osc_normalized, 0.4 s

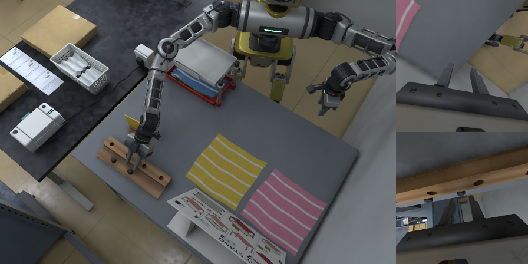R 687 -491 57, 65 -30 -69, 41 91 0, 32. L 385 222 212, 0 0 -100, -100 -1 0, 41. Base. Camera 1080 -139 1236, -44 -8 -89, -17 99 -1

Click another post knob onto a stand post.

[0.023, -0.010, -0.044, 0.000, 0.000, 0.000, 0.41, 0.000, 0.000, 0.000, 0.000, 0.000, 0.000, 0.26, 0.000, 0.000, 0.000]
